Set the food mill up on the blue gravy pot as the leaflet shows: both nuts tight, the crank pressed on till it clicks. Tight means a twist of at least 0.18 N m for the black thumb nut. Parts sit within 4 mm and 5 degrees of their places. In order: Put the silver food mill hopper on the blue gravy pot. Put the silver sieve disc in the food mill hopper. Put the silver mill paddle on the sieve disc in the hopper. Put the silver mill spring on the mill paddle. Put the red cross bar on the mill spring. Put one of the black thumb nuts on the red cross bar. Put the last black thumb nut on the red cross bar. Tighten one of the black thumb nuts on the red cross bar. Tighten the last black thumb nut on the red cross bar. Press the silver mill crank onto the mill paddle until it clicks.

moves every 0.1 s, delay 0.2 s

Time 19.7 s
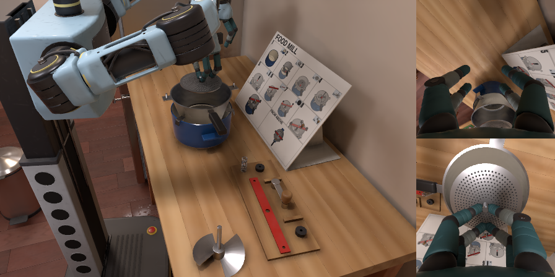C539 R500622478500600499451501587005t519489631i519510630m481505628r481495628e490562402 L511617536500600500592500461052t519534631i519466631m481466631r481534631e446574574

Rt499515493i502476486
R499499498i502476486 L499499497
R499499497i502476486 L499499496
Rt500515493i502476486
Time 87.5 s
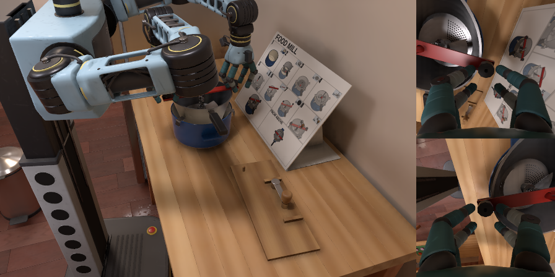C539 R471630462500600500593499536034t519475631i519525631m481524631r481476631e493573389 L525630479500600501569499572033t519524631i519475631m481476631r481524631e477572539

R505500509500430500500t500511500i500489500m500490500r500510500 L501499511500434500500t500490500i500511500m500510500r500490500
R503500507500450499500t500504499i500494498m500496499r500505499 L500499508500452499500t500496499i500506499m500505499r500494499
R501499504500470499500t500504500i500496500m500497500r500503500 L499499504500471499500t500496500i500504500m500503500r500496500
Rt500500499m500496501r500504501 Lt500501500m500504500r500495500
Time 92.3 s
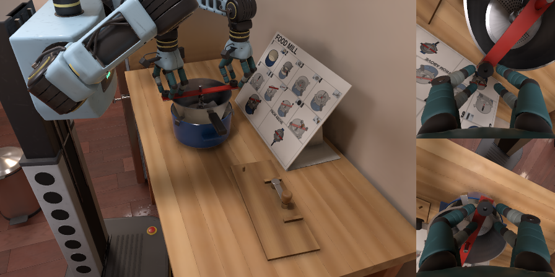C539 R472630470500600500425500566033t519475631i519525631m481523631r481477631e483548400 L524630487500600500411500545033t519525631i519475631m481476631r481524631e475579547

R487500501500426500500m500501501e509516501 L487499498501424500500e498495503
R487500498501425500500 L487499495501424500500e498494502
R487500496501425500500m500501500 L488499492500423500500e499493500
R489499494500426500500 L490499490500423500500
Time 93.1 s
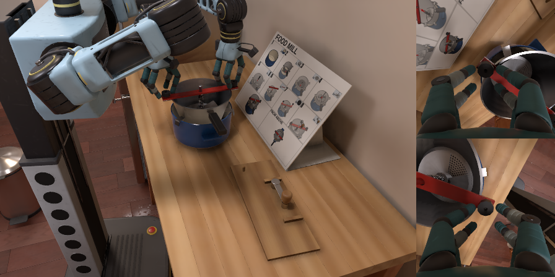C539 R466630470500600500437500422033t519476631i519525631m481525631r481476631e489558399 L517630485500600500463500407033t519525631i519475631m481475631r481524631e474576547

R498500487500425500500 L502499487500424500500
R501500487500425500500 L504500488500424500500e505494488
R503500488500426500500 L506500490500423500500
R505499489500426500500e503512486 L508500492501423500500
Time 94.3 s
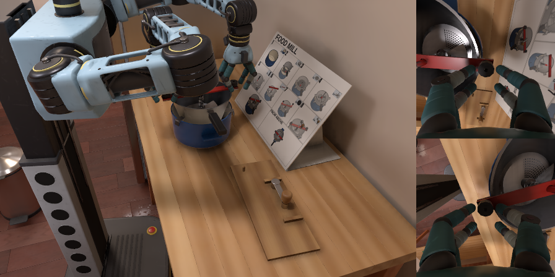C539 R470630462500600500597500524033t519476631i519525631m481525631r481476631e493573389 L524630479500600500583500556033t519525631i519475631m481475631r481524631e477572540

R506500508500425499500 L503499511500424500500
R504500509500435500500t500506500i500489500m500489500r500510500 L501499510500434500500t500489500i500506500m500510500r500490500
R502499507500452500500 L500500508500451500500
R501499504500472500500t500506500i500495500m500494500r500504500 L499500504500471500500t500496500i500506500m500505500r500495500
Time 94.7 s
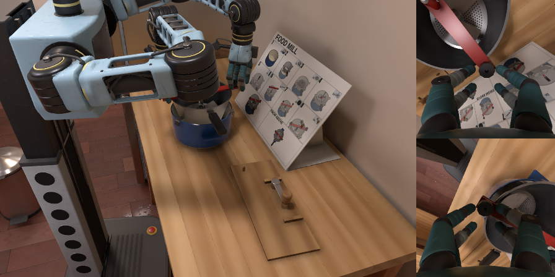C539 R473630464500600500549500587033t519476631i519525631m481525631r481476631e494576391 L526630482499600500514500599033t519524631i519476631m481476631r481524631e476570541

R500500501500486500500t500501499i500500499m500496500r500504500 Lt500504500i500501500m500504500r500496500
Rt500507498i500491497m500495498r500506498 Lt500495498i500509497m500506498r500494498
Rt500511496i500483494m500488495r500513495 Lt500488496i500515494m500513495r500487494
R499499500t500514495i500477491m500483492r500517492 Lt500484495i500520492m500517492r500483492
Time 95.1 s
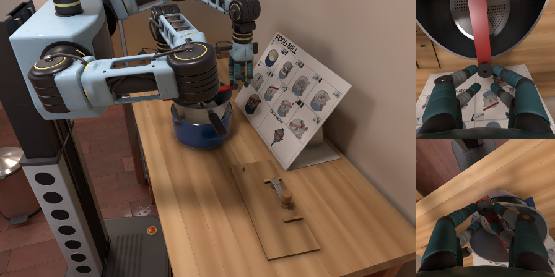C539 R474630466500600500517500599024t519480632i519520632m481515631r481484631e494577392 L526630484499600500480500598025t519520631i519479632m481484631r481516631e476570541

Rm500487494r500513494 L499499500m500513494
Rt500514495i500478491m500491496 Li500520492
Lr500492497
hold
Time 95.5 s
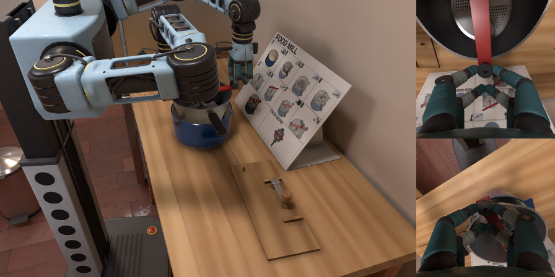C539 R474630466500600500516500599020t519481631i519518631m481506627r481494627e494577392 L526630484499600500480500598020t519517631i519481631m481494627r481506627e476570541

L498498500
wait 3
R497499496500523500500 L499498496500523500500
R496499492500546500500 L499498492500547500500
R494499490500565500500 L498499489500566500500
R492499490501572500500e497490491 L496499488500573500500
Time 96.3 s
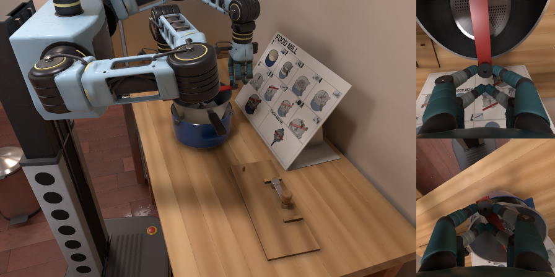C539 R474630465500600500527500596020t519481631i519518631m481506627r481494627e494576392 L526630483499600500490500600020t519517631i519481631m481494627r481505627e476570541

R490499492500574500500e497488493 L493499488500575500500e504503493
R488499494500574500500e497486496 L491498489500576500500
R488499496500575500500 L490498491500576500500
R487499498500575500500 L488499494500576500500
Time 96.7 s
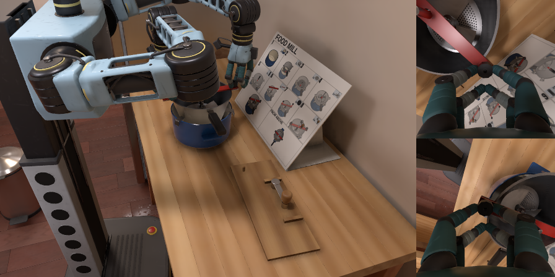C539 R472630463500600500587500549020t519481631i519518631m481506627r481494627e493573390 L525630480500600500564500577020t519517631i519481631m481494627r481505627e477571539

R487499501501575500500 L487499497500576500500
R487499503501575500500 L486499499500576500500
R489499505501575500500 L486499501500576500500
R490499507500575500500 L487499504500576500500
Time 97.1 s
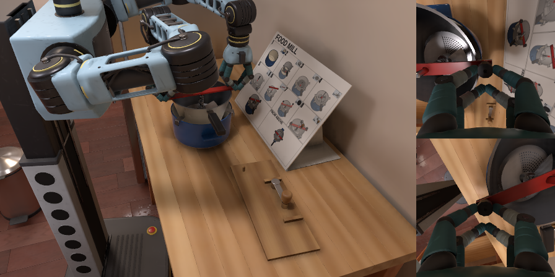C539 R468630462500600500595500469020t519481631i519518631m481506627r481494627e492569391 L522630478500600500600500503020t519517631i519481631m481494627r481505627e477573540

R492499509500575500500e496484512 L488498506500576500500
R494499511500575500500e496483511 L490499508500576500500
R497499511501575500500e495484511 L492498509500576500500
R499499512501575500500e494484511 L494499511500576500500
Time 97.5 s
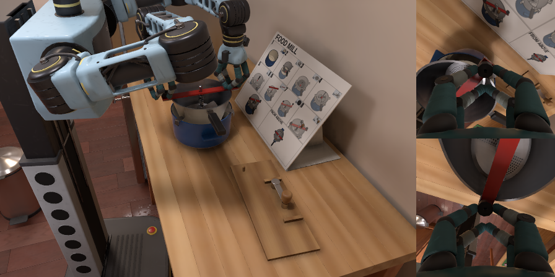C539 R465630464500600500542500409020t519481631i519518631m481506627r481494627e491564394 L519630479501600500568500427020t519517631i519481631m481494627r481505627e476575544

R501499511501575500500 L496499511501576500500
R504499511500574500500 L499499512501576500500
R506499509500574500500 L501498511501577500500e497502506
R508499508500574500500 L503498510500577501500e498501504
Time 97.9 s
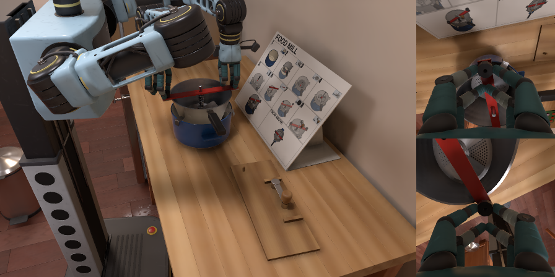C539 R465630468500600500461500408020t519481631i519518631m481506627r481494627e489559398 L517630483501600500491500400020t519517631i519481631m481494627r481505627e475577547

R509499506501575500500 L506498509500576501500
R510499504501575500500 L508499507500576500500
R511499501500575500500 L509499505500576500500
R511499499500574500500 L510499503500577500500
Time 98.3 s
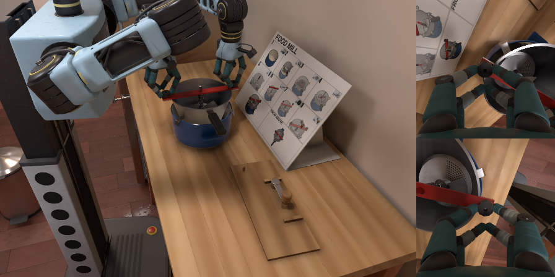C539 R468630471500600500406500466020t519482631i519518631m481506627r481494627e487554400 L519630486500600500420500441020t519517631i519481631m481494627r481505627e474577548

R510499497500574500500 L510498500500577500500
R509499495500571499500t500510497i500483494m500494498r500506498 L510498498500573500500t499490496i500515494m500506497r500494497
R507499495500557499500t500503499i500494498m500498499r500502499 L507498497500558499500t500497499i500505498m500502499r500498499
R504499496500538500500t500499500i500501500m500501500r500499500 L504499497500539499500t500501500i500499500m500499500r500501500
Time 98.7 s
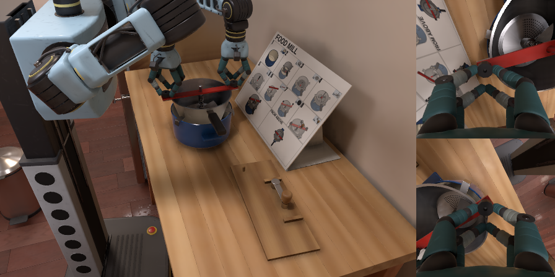C539 R471630471500600500411500546020t519482631i519518631m481506627r481494627e484549400 L522630487500600500402500521020t519517631i519481631m481494627r481505627e475579547

R501499497500520500500t500497500i500503500m500503500r500497500 L502499498500521499500t500503500i500497500m500497500r500503500
R500499498500509500500t500495500i500505500m500505500r500495500 L500499499500509500500t500505500i500496500m500495500r500505500
Rt500493500i500506499m500512502r500488502 Lt500508500i500494500m500488502r500513502
Rt500496500i500504500m500513503r500487503 Lt500505500i500496500m500487503r500514503
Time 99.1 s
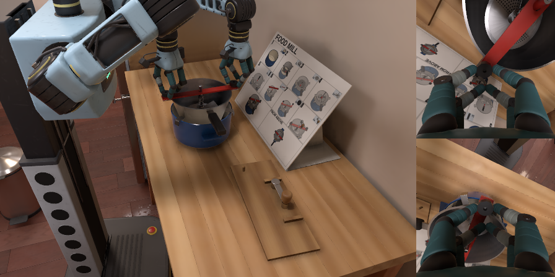C539 R473630470500600500439500579026t519479631i519521632m481508627r481492627e482546399 L524630487500600500420500561025t519519631i519478631m481491627r481508627e476580546

Rt500499500m500512503r500489503 Lt500502500i500500499m500489503r500512503
Rr500493502 Li500502500m500493502r500508502
R497500501500487500500t500501500m500505501r500496501 L497499500500487500500m500496501
R495500503500465500500t500501500i500499500 L494499502500465500500i500501500e498496503
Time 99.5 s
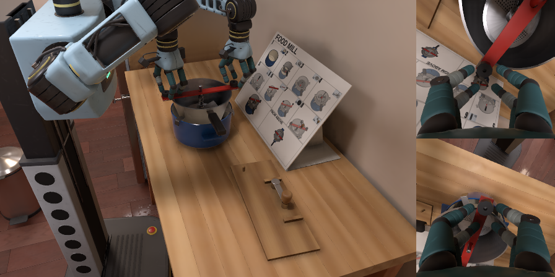C539 R473630470500600500440500580035t519474631i519525632m481521630r481479630e482546399 L524630487500600500421500561034t519525631i519474631m481479630r481521630e476580546

R492500505500445500500r500498500 L491499503500444500500
R489500505500433500500 L489500502500431500500
R488499504500428500500 L487500500500426500500m500499500
R487499501500426500500e509516501 L487500497500425500500
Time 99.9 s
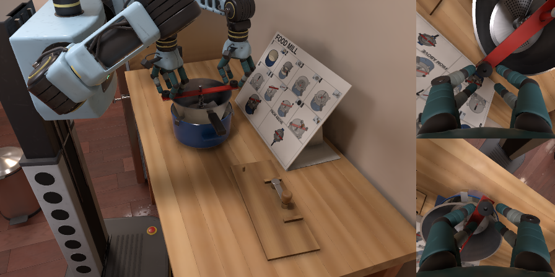C539 R472630471500600500414500552033t519475631i519525632m481524631r481476631e484550400 L523630487500600500404500527033t519525631i519476631m481476631r481524631e475579547

R487499498500425500500 L488499495500424500500
R487500496500425500500 L489499493500424500500
R488500494500425500500 L490499491500424500500e501494497
R490500492500425500500 L492500489500424500500
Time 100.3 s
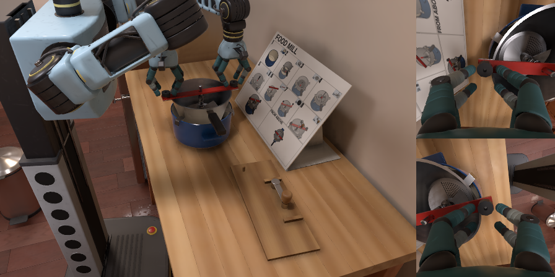C539 R468630471500600500404500473033t519475631i519525632m481524631r481476631e487555400 L519630487500600500415500447033t519525631i519476631m481476631r481524631e474578548

R492500490500425500500 L495500488500424500500
R494500488500426500500 L497500487500424500500
R496500487500426500500 L500499487500424500500
R498499487500426500500 L502499487500424500500
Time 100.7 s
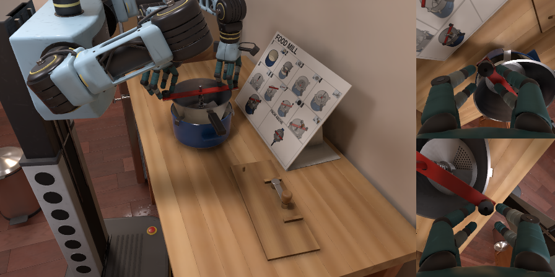C539 R465630469500600500456500410033t519475631i519525632m481524631r481476631e490561398 L517630484500600500483500401033t519525631i519476631m481476631r481524631e475576547

R501499488500425500500 L504499488500424500500
R503500489500425500500e504514487 L506500490500424500500e505493488
R506500490500425500500e503513487 L508500492500424500500
R508500491500425500500e503513487 L510499494500424500500
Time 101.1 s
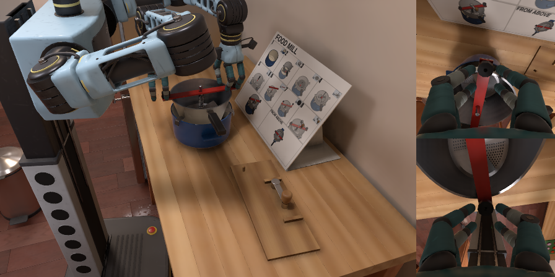C539 R465630465500600500536500407033t519475631i519525632m481524631r481476631e492566394 L518630480500600500563500422033t519525631i519476631m481476631r481524631e476575543

R509500493500425500500e503514489 L511499497501424500500
R510500495500425500500 L511499499501424500500
R510500498500426500500 L511500502501424500500
R510500500500426500500 L510500504500424499500
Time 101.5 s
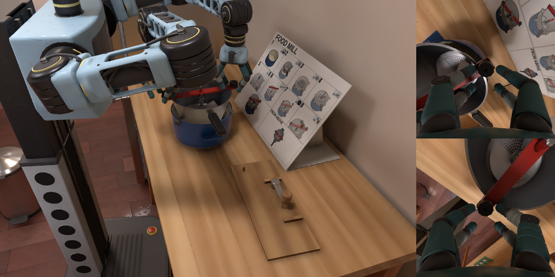C539 R468630462500600500593500464033t519475631i519525632m481524631r481476631e493570390 L522630478500600500600500495033t519525631i519476631m481476631r481524631e477573540

R510499503500425500500 L509499506500424499500
R510500505500425500500 L507499508500424499500
R508500507500425500500 L505499510500424500500
R507500509500425500500 L503499511500424500500
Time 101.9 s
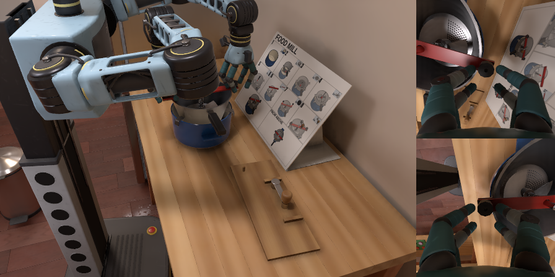C539 R471630463500600500590500544033t519475631i519525632m481524631r481476631e493575390 L525630479500600500570500571033t519525631i519476631m481476631r481524631e477571539

R504499508500435499500t500511500i500494499m500490500r500510500e501505508 L501499510500434500500t500489500i500510500m500510500r500490500
R502500507500452500500e501502505 L500500508500452500500t500497499i500505499m500505499r500495499
R500500504500472500500t500506500i500494500m500495500r500504500 L499500504500471500500t500497500i500504500m500503500r500497500
R500500502500486500500t500499499i500498500m500496500r500504500 Lt500501500i500501500m500504500r500496500
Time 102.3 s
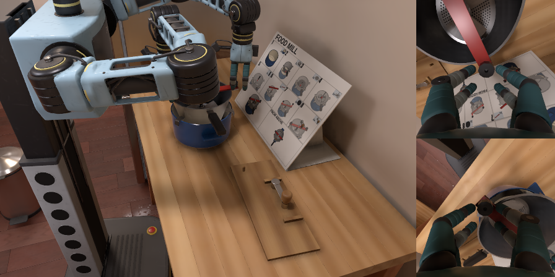C539 R474630465500600500533500595026t519480632i519522631m481520631r481479631e494577392 L526630483500600500498500600025t519520631i519479631m481479631r481520631e476570541

Rt500506498i500492498m500494498r500506498 Li500501500
Rt500512496i500485495m500487495r500513495
Rt500516494i500480492m500483492r500517492 Lt500497499i500504499m500502499r500498499
Rr500513494 Lt500492497i500512496m500508496r500491496
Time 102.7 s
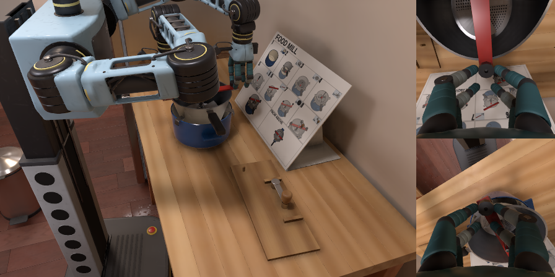C539 R474630466500600499515501599022t519482631i519520631m481513630r481486630e494577393 L526630483500600500480500598025t519522631i519480631m481484631r481516631e476570541

R499499499501504500500t500515494i500480492 L499499499500504500500t500488496i500518494m500514494r500485494
R498499496501523500500m500492497 L499499496500523500500t500488496i500517494
R496499493501546500500 L498499493500546500500t500488496i500517493m500509496
R493499491500563500500 L497499490500564500500i500518493m500506498
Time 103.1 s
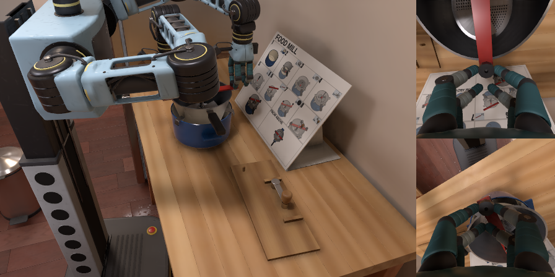C539 R474630466500600500517500599020t519483631i519520631m481506627r481494627e494577392 L526630483500600500483500598022t519520630i519482631m481492627r481506627e476570541

R491499491500571500500 L495499488500572500500t500487496i500520492m500508497r500493496
R490499492500574500500 L492499489500575500500e503502494
R488499494500575500500 L490499490500576500500
R488499497500575501500e497487500 L488499493500576500500
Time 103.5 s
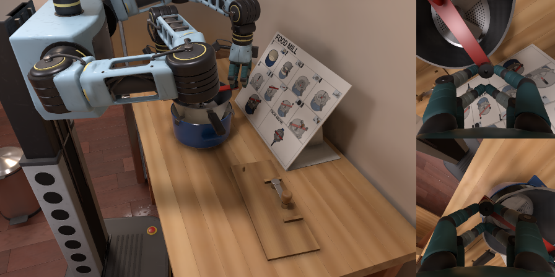C539 R472630463500600500574500567020t519483631i519520631m481505627r481494627e493575390 L526630480500600500548500588021t519519630i519482631m481494627r481506627e477572539

R487499499501575501500 L487499494500576500500
R488499501501575500500 L487499497500576500500
R488499503500575500500 L486499499500576500500
R489499506500575500500 L486499502500576500500
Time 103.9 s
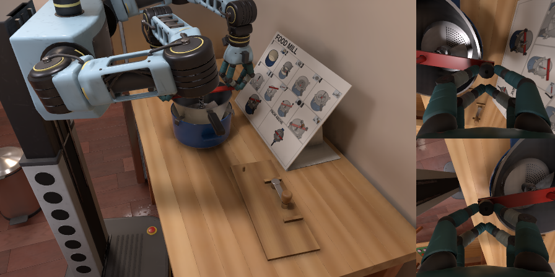C539 R469630463500600501600500491020t519483631i519520631m481505627r481494627e493571390 L523630478500600500597500523020t519520631i519483631m481494627r481506627e477573540

R491499508500575501500 L487499504500577500500
R493499509501575500500 L488499507500577500500
R495499510501575500500e496484510 L489499508500576500500
R498499511501576500500 L491499510500576500500
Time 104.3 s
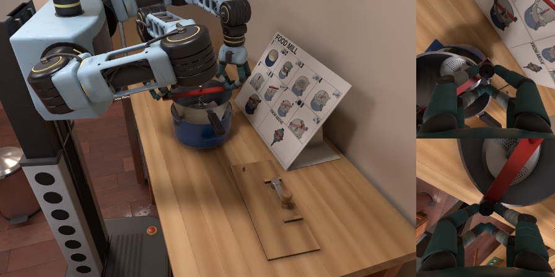C539 R465630464500600500561500420020t519483631i519520631m481505627r481494627e492567394 L519630479501600500582500442021t519520631i519483631m481494627r481506627e476575543

R500499512500576500500t500514495i500479491 L494499511500576500500
R503499511500575500500 L497499512501576501500e496502508
R505499510500575500500 L499499512501576500500
R507499509501575500500 L502499511501576500500
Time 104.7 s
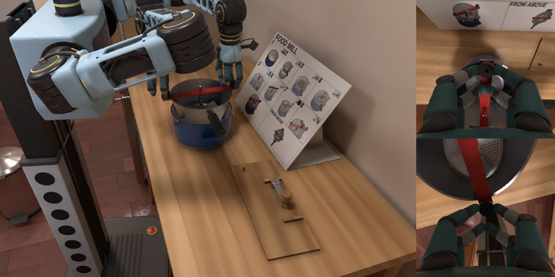C539 R465630468500600500482500402020t519484631i519520631m481505627r481494627e490562398 L517630482501600500511500401021t520520631i519483631m481494627r481506627e475576547

R509499507501575500500 L504499510500576500500
R510499505501575500500e492483503 L506499508500577500500
R511498503500575500500 L508499507500577500500
R511499501500575500500 L509499505500576500500
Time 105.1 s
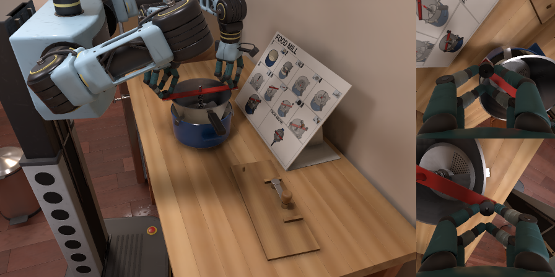C539 R467630471500600500415500447020t519484631i519520631m481505627r481494627e488557400 L518630486500600500433500426021t519519631i519482631m481494627r481506627e474578548

R511499498500575500500 L510499502501576500500
R510498496501575500500 L511499499501576500500
R509499494501572500500t500509497i500483494m500494497r500506498 L510499497500574500500t499491496i501515494m500505497r500494497
R506499494500556500500t500503499i500494498m500498499r500502499 L508499497500558500500t500497499i500505498m500502499r500498499
